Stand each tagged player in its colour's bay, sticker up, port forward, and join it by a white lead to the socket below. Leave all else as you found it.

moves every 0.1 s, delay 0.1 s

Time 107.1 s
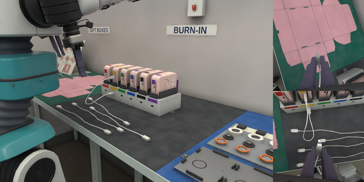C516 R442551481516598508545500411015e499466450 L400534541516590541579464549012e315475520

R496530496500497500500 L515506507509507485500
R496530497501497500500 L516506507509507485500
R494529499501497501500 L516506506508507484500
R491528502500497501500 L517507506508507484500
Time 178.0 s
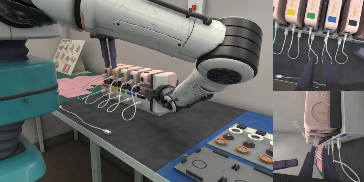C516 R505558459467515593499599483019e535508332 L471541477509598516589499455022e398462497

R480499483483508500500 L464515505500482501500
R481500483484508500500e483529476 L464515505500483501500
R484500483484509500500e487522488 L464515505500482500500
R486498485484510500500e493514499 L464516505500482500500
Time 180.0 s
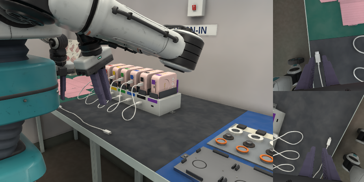C516 R474562425518597517448524418019e524511375 L411579485487598512571501571022e354482500

R500525495485511499500e491484521
R500525495485511498500e489487521
R501523495486510498500e488490519
R500519496489508499500e489494515
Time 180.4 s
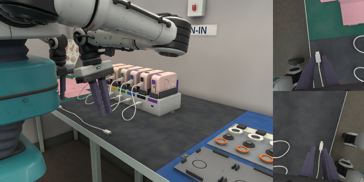C516 R474572422522597490435507424019e520505385 L410579484487598512571501571022e354482500

R500511498494505500500e494496508
R500504499
R500500500500500500500
R500500500
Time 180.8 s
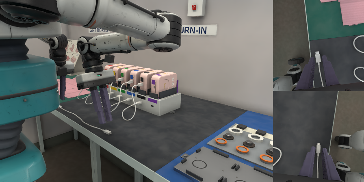C516 R474578421522595478429500430019e517502389 L410579484487598512571501571022e354482500

R500501500500499500500 L500501500
R501507499500496500500 L501508500e501508501
R501513499500492500500 L501515500501500499500e502512501
R501517499500492500500e499503500 L500518500e503511501
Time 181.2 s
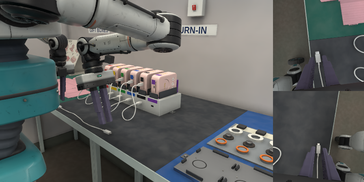C516 R474579421522595478431500428019e517503389 L411580484487598512571501571022e354484500

R500517499500495500500e498507499 L500516500
R500513500e499507498 L500511500
R500509500 L500507500
hold
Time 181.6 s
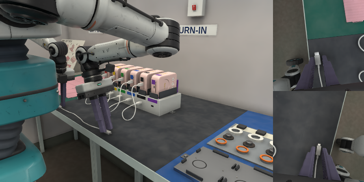C516 R474586420524595480437500422019e516506389 L411587484488598513571500571022e356487500

R500501500 L500502500
R500501500500500500481 L500502500500500500478
hold
hold
hold
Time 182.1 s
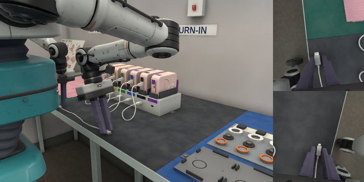C516 R474587421524595480437500423012e516506389 L411587484488598513571500571022e356487500

hold
hold
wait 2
R500484500503498501500 L505490497500502500500
R502469502506496501500 L510480492500504500500
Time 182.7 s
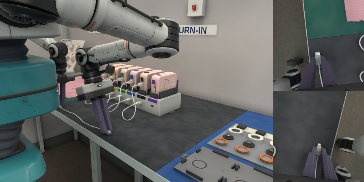C516 R474587421524595480437500423012e516506389 L410587484488598512571500571015e356487500

R510465507511494500500 L520482480500509500500
R518472510514492500500 L529491469500514500500
R525483514515491501500 L534495465500516500500
R528493516516491501500 L534497464500516500500e558500503
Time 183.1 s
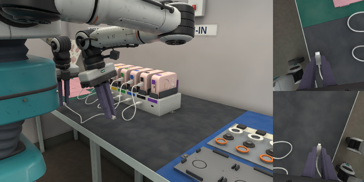C516 R479573424525597501446515417012e523498383 L421581474490598515581500558015e366486502

R529496516516491500500 L534497464500516500500
R530496515517491500500 L534497465499516500500
R530496515517491501500 L534497464499516500500
R529496516516491501500 L535497464500516500500
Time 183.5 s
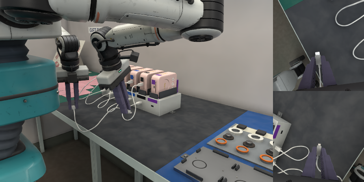C516 R493571431522593528457535417012e533495366 L435579458493598517593500537015e392487502

R528496516516491501500 L535497464500516500500
R527496515517491501500 L535497465499516499500
R526495513517491501500 L534497465499516499500e542498477
R524494511516491500500 L534497464499516499500e541499473
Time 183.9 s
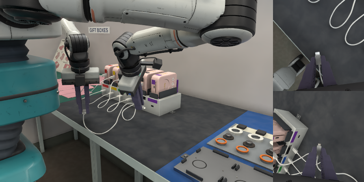C516 R503569437516585550466552421012e538495345 L449578445497598518599500516015e414488494

R522494508516491500500 L534497465500517500500
R518494506517490500500 L534498466500517500500
R515493503517490501500 L535498472499516499500
R512493500516490501500 L535498481499516499500
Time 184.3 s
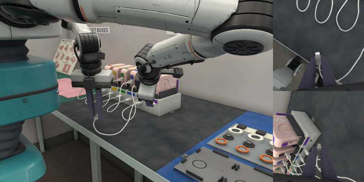C516 R514566441506568573478572434012e537497327 L466577427502598518599501487015e431488481

R509493498515489500500e491507470 L535500496500517499500
R506494496515489500500e490510472 L536501509500517499500
R505493494516489500500e490509477 L535502522499517500500
R505493493516489500500 L534503531500517500500
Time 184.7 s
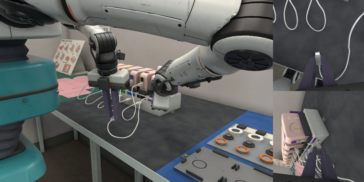C516 R518564439493550586488585449012e533500314 L481577427506598516593500463015e437488475

R505492493516490499500 L533504536500516499500
R504492493516490499500e500499499 L533504537500516499500
R504493492516489500500 L533503537500516500500
R504492492516489500500 L532503536501516500500
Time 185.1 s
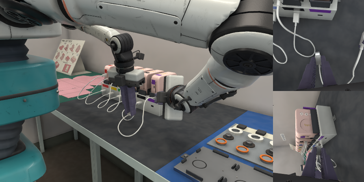C516 R520561436479528594496595470012e531500309 L496578443510599514581500441015e434488478

R503492491515489500500 L530503533501514499500
R503492491515489500500 L526502528500511499500
R503493491514490500500 L520501520500507499500
R502495492511492500500 L514500513
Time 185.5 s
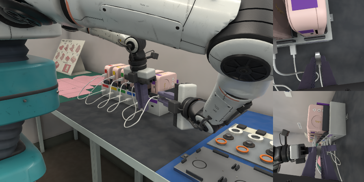C516 R522558432465510593499599489012e532503313 L507579455512599512570500428015e434490478

R501496496507496500500 L507500506
hold
L500500500
R500500500
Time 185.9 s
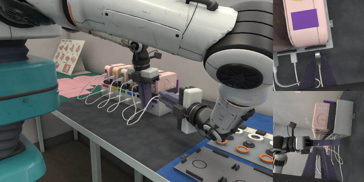C516 R522556430459499591500600501012e532506316 L511580458513598512568500427015e435491477

hold
L502499501
L504499502500500501500
L504500503
L504501504
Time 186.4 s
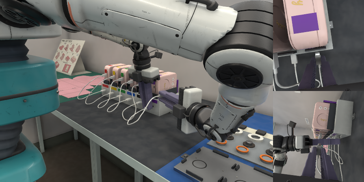C516 R522556430459500591500600500012e532506316 L512579459513599512568500427015e436491476

L505500505
L505500506
L508500508
L509501509
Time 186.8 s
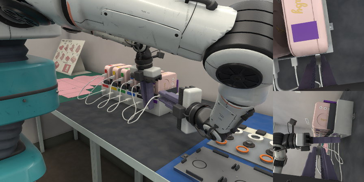C516 R522556430459500591500600500012e532506316 L513579460512599511568500427015e437492475

L511501510
L510501510
L511501511
hold
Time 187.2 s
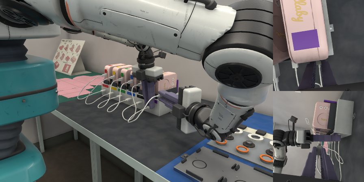C516 R522556429459500591500600501012e532506316 L514579461510599510568501426015e438493473

hold
L506501506
L502501502
L501501500
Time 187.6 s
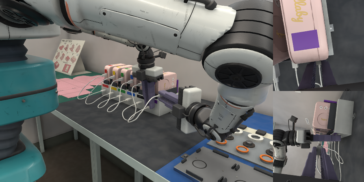C516 R522556430459500591500600500012e532506316 L514579461510599510568501427015e438492474

L500501500501500498511
hold
hold
L500500499
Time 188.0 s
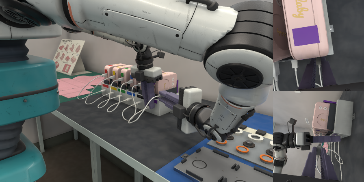C516 R522556430459500591500600500012e532506316 L514579461513598512568500427015e437492475

L499498499500500500524
L498485499
R499500502 L497470498
R493501514 L495458498
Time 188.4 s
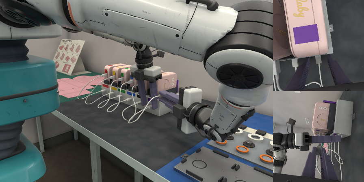C516 R522556430459500591500600500012e532506316 L514577461513598512568500427050e436490476

R485503528e504505521 L493452498
R480504539499500500500e505506530 L492450499
R479504544e503510533 L491450499
R483505545 L489450500
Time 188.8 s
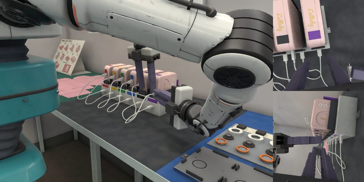C516 R518557438458499591500600501012e534508324 L511559460513598512568500427050e433479479

R490504543 L487452502
R499502533 L486459504
R507501521 L486469504
R508500510 L492483502
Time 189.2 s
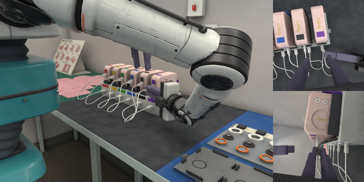C516 R512559457458500591500600500012e533513339 L506538460513598512568500427050e428468482

hold
hold
L500501500
hold
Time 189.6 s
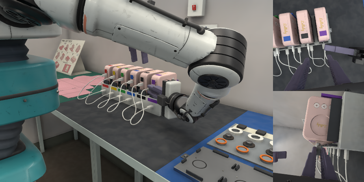C516 R514559461458500591500600500012e533513341 L503532461513598512568500427050e426466483

hold
R501499500
R501499501
R503499503
R504500504
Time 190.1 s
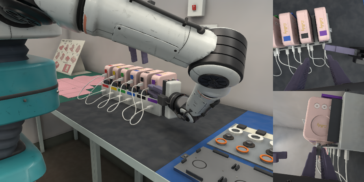C516 R514559461459500591500600500012e533513341 L503532461513598512568500427050e426466483

R504500505
R505500505
R508500506
R511500508
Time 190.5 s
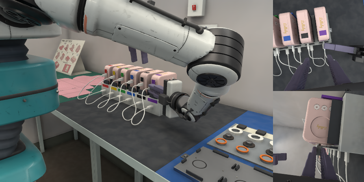C516 R515559462457500590500600500012e533513343 L503532461513598512568500427050e426466483

R513500510500502500500
R511501509
hold
hold
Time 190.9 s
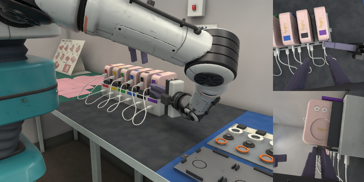C516 R516558463455499589500600501012e533513346 L503531461513598512568500427050e426466483

hold
R507500505
R502500502
R500500501
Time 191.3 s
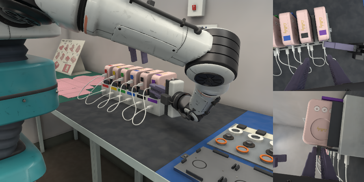C516 R516558463456500590500600500012e533513345 L503532461513598512568500427050e426466483

R499500500500502500511
hold
hold
hold
